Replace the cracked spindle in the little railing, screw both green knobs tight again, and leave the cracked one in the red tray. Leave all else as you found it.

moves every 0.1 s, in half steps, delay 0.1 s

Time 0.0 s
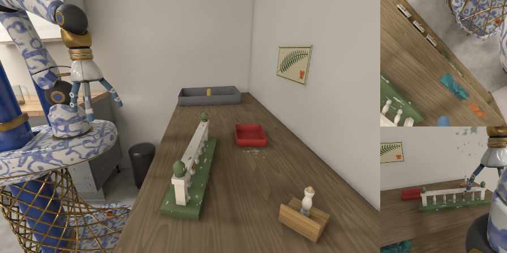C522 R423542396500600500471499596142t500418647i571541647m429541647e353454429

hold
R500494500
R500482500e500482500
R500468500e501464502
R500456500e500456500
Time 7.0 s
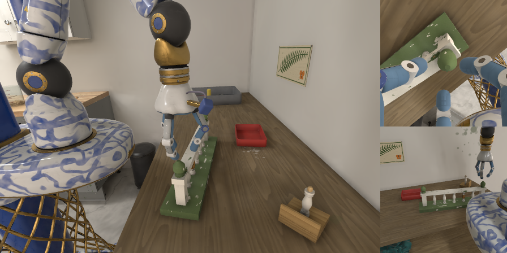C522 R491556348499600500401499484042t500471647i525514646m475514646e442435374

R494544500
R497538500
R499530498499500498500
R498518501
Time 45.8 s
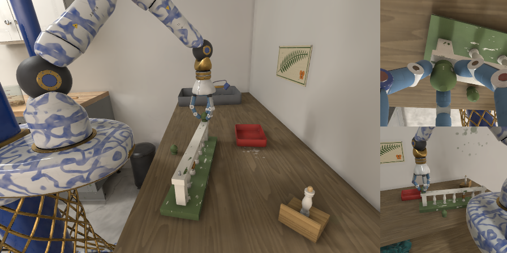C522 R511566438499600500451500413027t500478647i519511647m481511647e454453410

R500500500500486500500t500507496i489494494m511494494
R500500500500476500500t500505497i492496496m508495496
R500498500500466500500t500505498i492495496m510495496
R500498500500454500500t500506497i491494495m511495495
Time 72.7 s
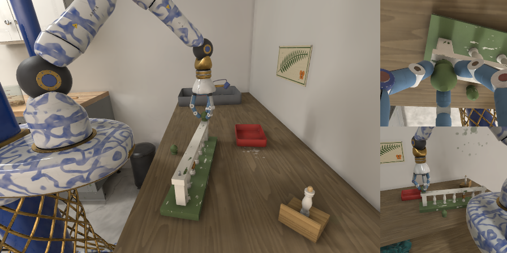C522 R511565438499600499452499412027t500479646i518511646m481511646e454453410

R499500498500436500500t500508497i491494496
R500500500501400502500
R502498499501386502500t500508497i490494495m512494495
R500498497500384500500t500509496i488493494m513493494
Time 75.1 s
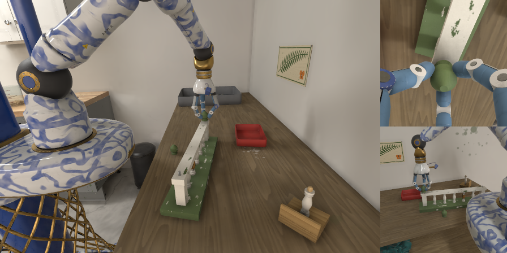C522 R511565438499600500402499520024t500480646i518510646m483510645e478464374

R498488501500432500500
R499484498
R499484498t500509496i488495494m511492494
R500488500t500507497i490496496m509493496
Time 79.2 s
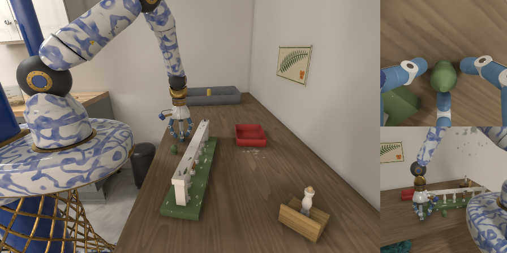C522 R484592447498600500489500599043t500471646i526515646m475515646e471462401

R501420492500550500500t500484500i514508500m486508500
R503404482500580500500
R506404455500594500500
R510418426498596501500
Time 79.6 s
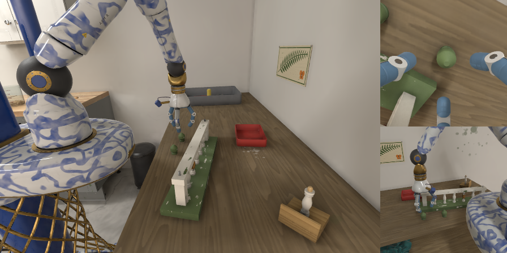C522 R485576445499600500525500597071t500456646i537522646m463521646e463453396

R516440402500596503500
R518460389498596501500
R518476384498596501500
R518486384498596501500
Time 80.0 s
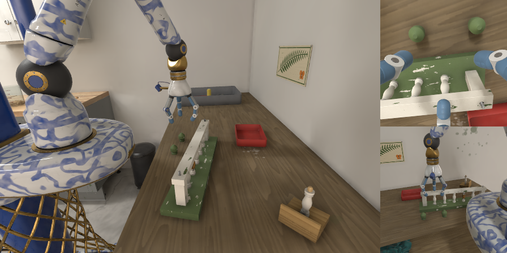C522 R488562423499600501588500548076t500454646i540523646m461523646e448439383

R518494389497596500500
R516500399497588500500
R512502419497556500500
R508502442497522500500
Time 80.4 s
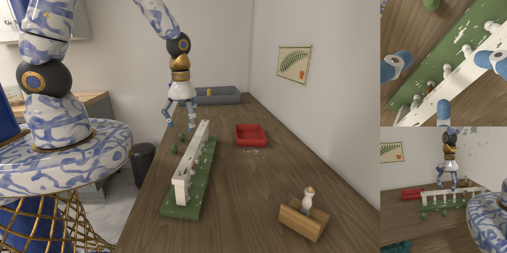C522 R492561400500600501598501482076t500454646i540523646m461523646e444436378

R504502470497506500500
R501502492
R500502500
hold
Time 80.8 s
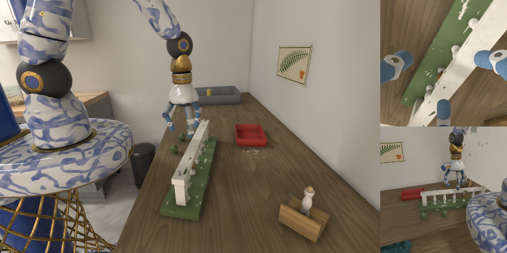C522 R493562394500600500597500477076t500454646i540523646m461523646e444436377

hold
R519506494
R537514491501500502500
R542526490
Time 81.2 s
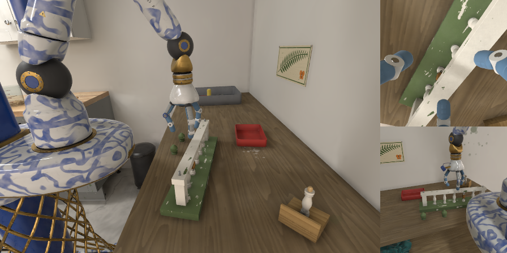C522 R496563394499600499597500477076t500454646i540523646m461523646e448438377

R532536494
R517540496
R506538498e529520496
R500524500
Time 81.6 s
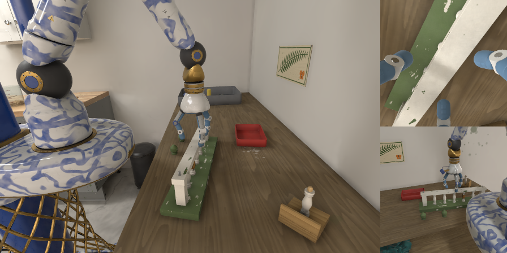C522 R501569392498600500597502477076t500454646i540523646m461523646e455442377

hold
R498502501
R500500500
hold
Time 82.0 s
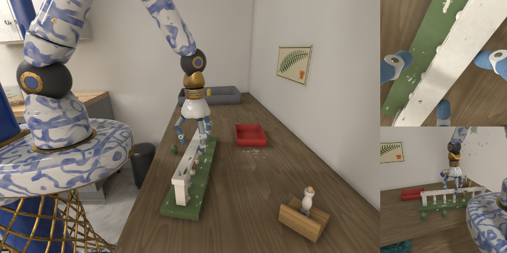C522 R501573393499600500597501477076t500454646i540523646m461523646e458444376

hold
Rt500510500i493496500m507496500
Rt500522500
hold
Rt500513500
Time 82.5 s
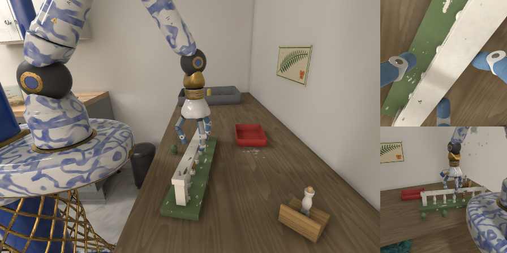C522 R501573393499600500597501477059t500468647i535520646m466520646e457444376

hold
Rt500504500i498499501m501499501
Rt500505500i497498501m502498501
Rt500506499i496496501m502497501
Ri496495500m503496500
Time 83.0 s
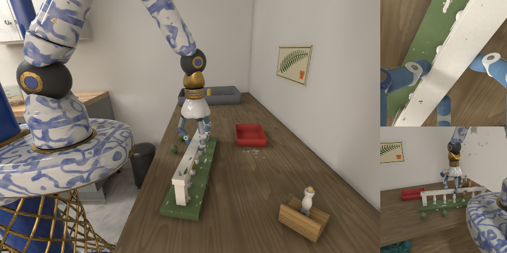C522 R501573393499600500597501477050t500475647i532519647m468519647e457444376

Ri497494499m503495499
Rt500506497i497494498
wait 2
R500498500
R500494500
R500488500
R499484498
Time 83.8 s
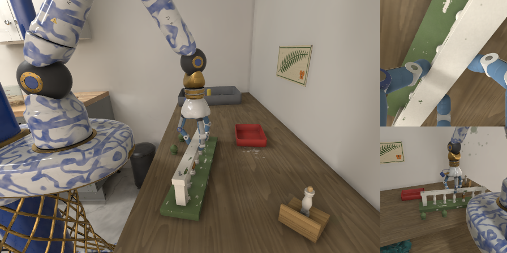C522 R501572393499600500597501477050t500475647i532519647m468519647e457443376

R499480498
R500476500
R500474500
R500476500
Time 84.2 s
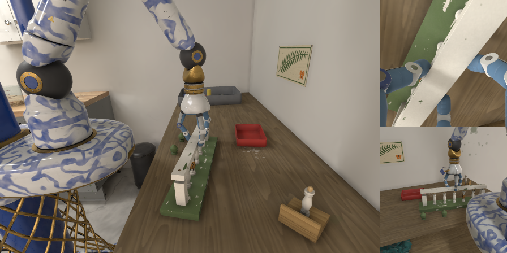C522 R501568392499600500597501477050t500475647i532518647m468519647e454442376

R500476500
R500478500
hold
R500496500
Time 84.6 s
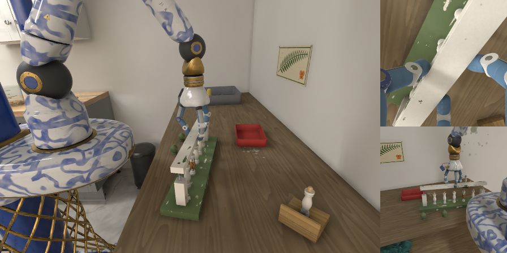C522 R501563392499600500597501477050t500475647i532518647m468519647e450440375

hold
hold
R517494486
R533488468
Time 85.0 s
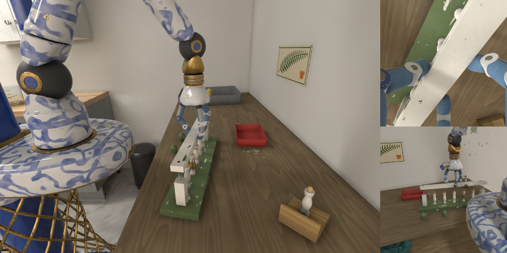C522 R502563392499600500597501477050t500475647i532518647m468519647e450440375

R550492454
R561498442
R575506430
R581516425
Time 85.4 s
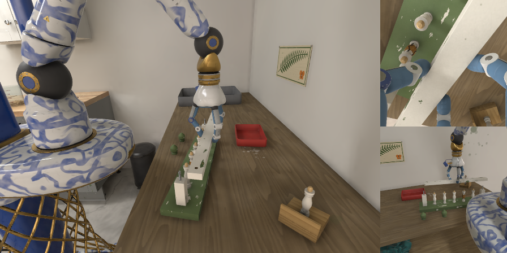C522 R516562379498600500597502477050t500475647i532518647m468519647e458444369

R570548434499500498500
R553578451
R530596471
R512600487
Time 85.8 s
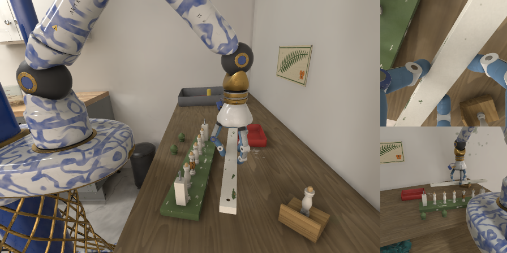C522 R528577368498600500597502477050t500475647i532518647m468519647e472457364

R503590497
R500572503499500498500
R497550503
R498532501
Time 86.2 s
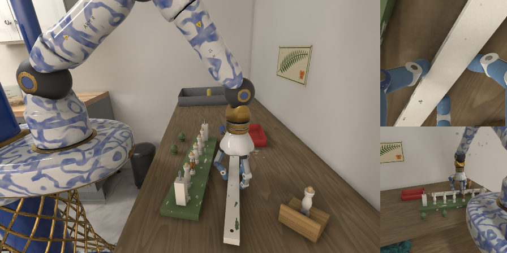C522 R529593368499600500597501477050t500475647i532518647m468519647e479466364

R498516501
hold
hold
R500500500t500501500i502501500m499500499
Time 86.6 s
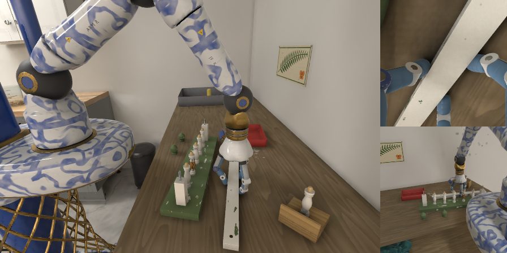C522 R528595368499600500597501477050t500475647i531518647m468519647e480468365

Rt500488500i510505500m491505500
Rt500478498i517509499m484509499
Ri519511499m482510499
Rt500491499i519511497m495503500
Rt500503501i501501500m503498500
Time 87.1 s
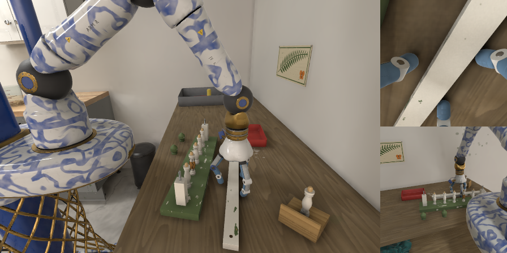C522 R529595368499600500597501477087t500455645i548527646m453527646e480468365

Rt500507502i492496501
Rt500507501i488493502m505497500
Ri492495501
Ri494496500
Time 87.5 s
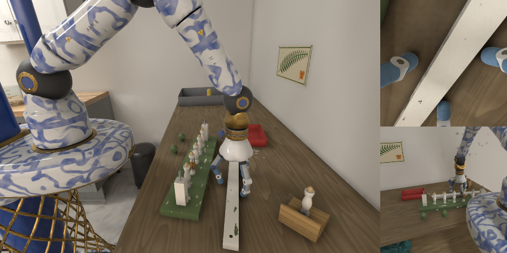C522 R529595368499600500597501477078t500460647i545526646m458524647e480468365

Ri493496500
Ri492496499
Ri495497500
Ri499500500
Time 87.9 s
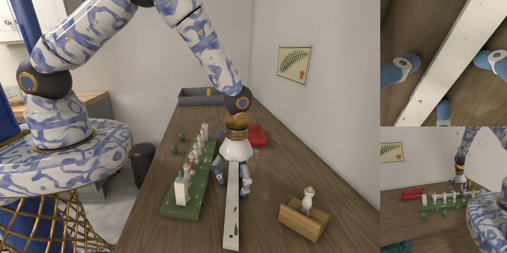C522 R529595368499600500597501477069t500462647i536521646m459524647e480468365

R500494500t500503500i498499500m502498500
R500468500t500509500i494496500m507496500
R497436500t500512500i490494500m510494500
R484410506t500511500i490494500m511494500
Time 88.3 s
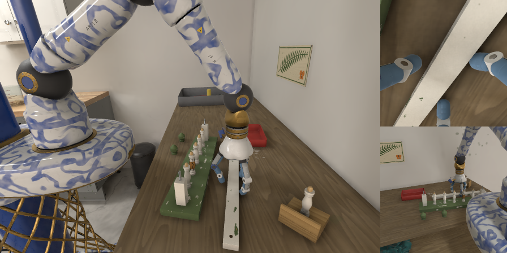C522 R529590368499600500597501477060t500468647i533519646m463522647e477463365

R467398510t500506500i490494500m511494500
R439408518t500503500i496498500m511494500
R416428525i496498500m509495500
R403450531i497498500m505497500
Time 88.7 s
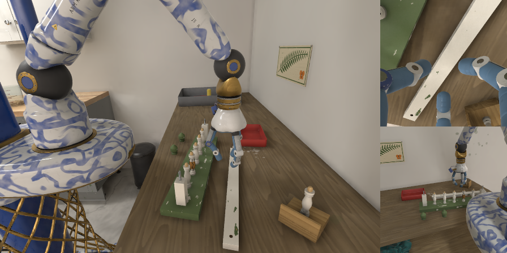C522 R519571371500600500597500477037t500476647i523513647m475515647e461447367

R403470531t500502499i497498499m502499499
R416492525t500501500i498499500m502499500
R438506520m501499500
R467506510t500499500
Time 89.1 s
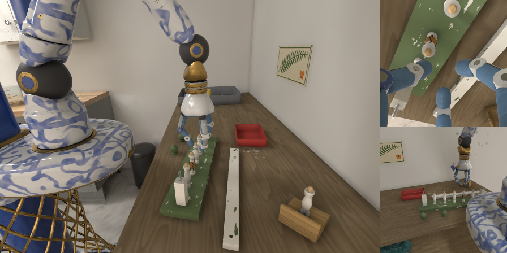C522 R501565376500600499597500477031t500477646i521512646m479512646e451440370

hold
R498500501
hold
R500500500
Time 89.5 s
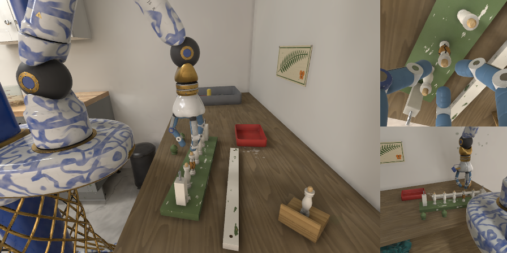C522 R497566378499600499597501477031t500476646i520512646m479512647e449439371

hold
R502512499
R501534502500502500500
R503552503
R501562502
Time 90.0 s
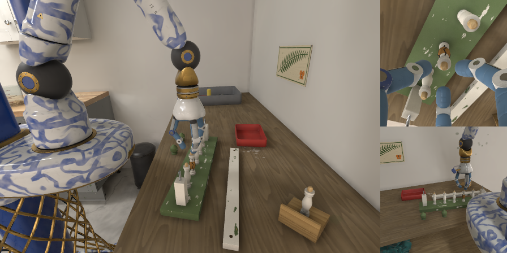C522 R497571378499600499597501476031t500476646i520512646m479512647e454442371

R500560500
R499552498
R499534498
R500514500
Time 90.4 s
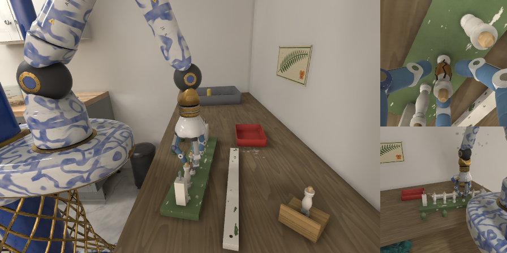C522 R497583378499600500597501476031t500476646i520512646m479512647e463448372

R500502500
hold
hold
Rt500505500i496498500m504498500
hold
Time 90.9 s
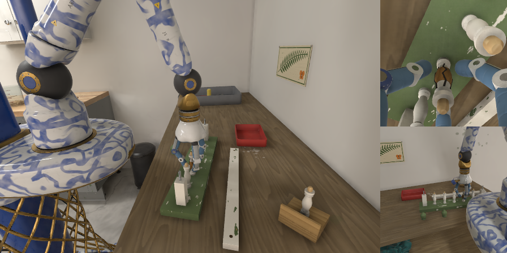C522 R497584378499600500597501476031t500476646i520512646m479512647e463448372

Ri496497500m505498500
Rt500505500i496497500m505497500
Ri496497500m505497500
Rt500501500i499499500m501499500
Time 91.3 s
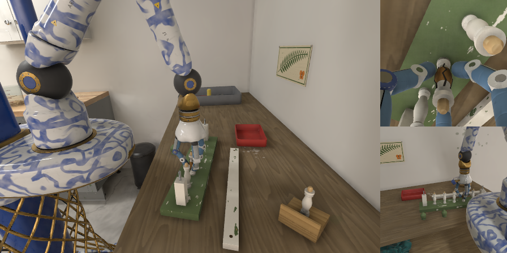C522 R497584378499600500597501476019t500483646i516509647m485509647e463448372

Rt500504498i494497497m506496497
Rt500508496i489494494m511494494
Rt500511495i486493492m514492492
hold
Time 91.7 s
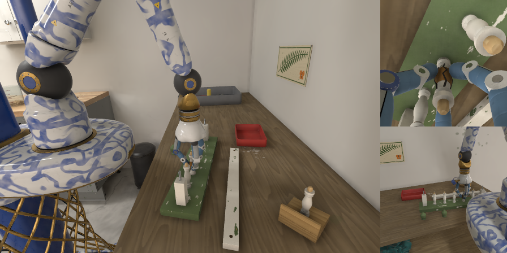C522 R497584378499600500597501476014t500485646i513507646m487507646e463448372

R500490500t500509496
R500470500i488493494
R500446500
R500424500e444460485
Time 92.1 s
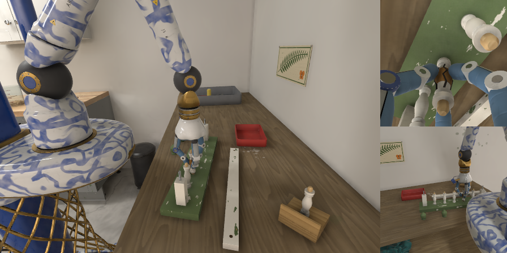C522 R497580378499600499597501476014t500485646i513507646m487507646e458444371

R505408506e434458488
R514394517502502499500
R533408541502510490500
R553440568501522480500
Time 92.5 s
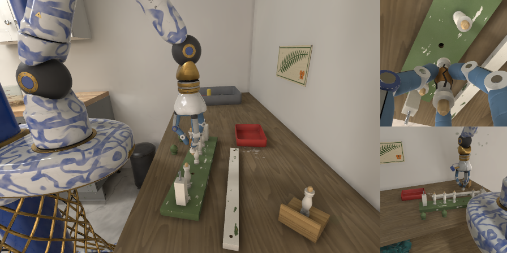C522 R499559380501600500597499475014t500485646i513507646m487507646e444436371

R570472587503530473500
R577492595507532468500
R577502595508532467500
R577506595510532465500
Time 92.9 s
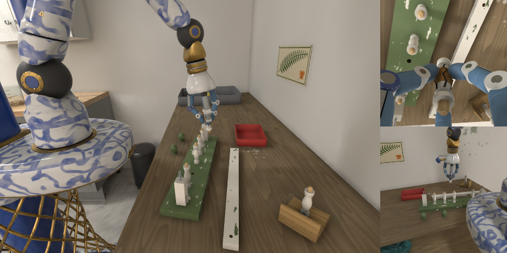C522 R515554399521598500587481454014t500485646i513507646m487507646e446438381

R577508595511532464500
R575508596512530465500
R577516595515530466500
R580528589517528464500
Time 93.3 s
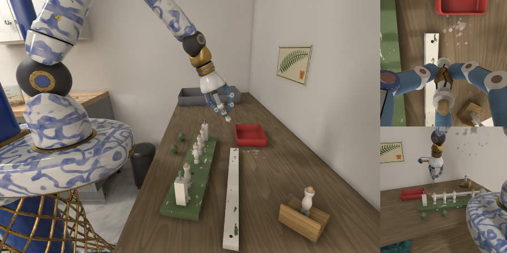C522 R532556420544590500567467433014t500485646i513507646m487507646e450445401

R580540584518526463500
R578552578520526465500
R571556570518520469500
R565558560512512477500
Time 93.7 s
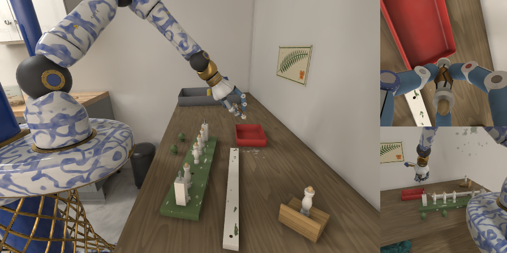C522 R550565437564577500543465417014t500485646i513507646m487507646e451465428

R553552546507506486500
R543542534
R527526519
R511510506
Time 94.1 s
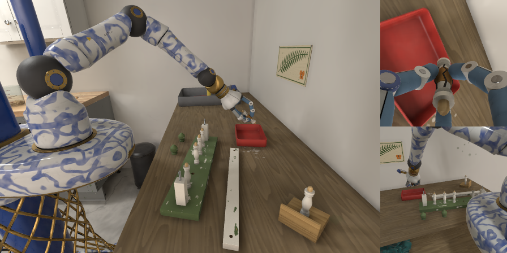C522 R561575447569572500536465413014t500485646i513507646m487507646e455480434

Ri489492493m512494493
R500500500
hold
R503510497
